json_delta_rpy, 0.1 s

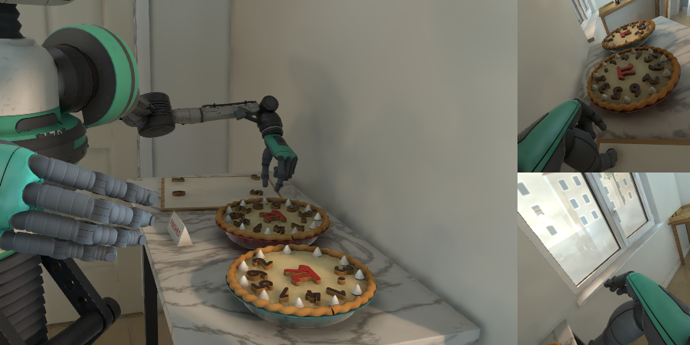R 420 -284 327, 35 85 -39, 93 -35 7, 96, tips 15 -12 123, 21 106 124, 4 106 125, -13 107 122, -28 104 102. L 261 642 63, -11 -18 -98, -84 55 -1, 21, tips 15 -22 124, 15 -72 125, 6 -44 74, -10 -40 66, -21 -39 60. Base. Camera 704 -653 473, -34 90 -27, 93 36 3

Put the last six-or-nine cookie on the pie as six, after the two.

{"left": {"position": {"x": -0.7, "y": 3.5, "z": -4.2}, "rotation": {"roll": 0.4, "pitch": -0.5, "yaw": -0.4}, "grip": 0.22}}
